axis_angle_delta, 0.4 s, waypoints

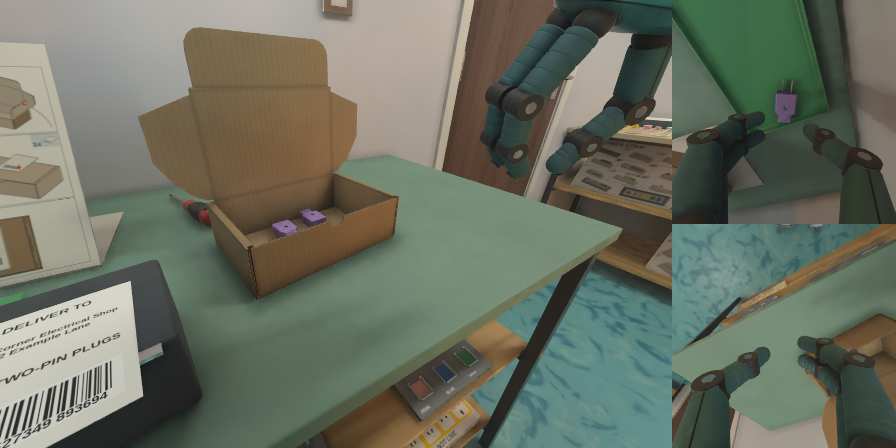R 397 -206 166, 20 8 -98, -1 100 8, 30, tips 0 -24 145, 12 23 146, -12 23 147. L 328 776 75, 11 -1 -99, 3 100 -1, 42, tips 0 30 146, 12 -29 147, -12 -29 147. Base. Head -7 28. Camera 194 -11 220, 88 -10 -47, -12 -99 0

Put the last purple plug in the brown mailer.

right position: 0.0 0.0 0.0; gripper: 3.0; thumb: 0.0 -0.1 0.0; index: 0.0 0.0 0.0; middle: 0.0 0.0 -0.1
left position: -0.1 0.2 -0.2; rotation: 0.90 -0.33 0.27 0.5; thumb: 0.0 0.0 0.0; index: 0.0 0.0 0.0; middle: 0.0 0.0 0.0
base: 0.0 0.0 0.0
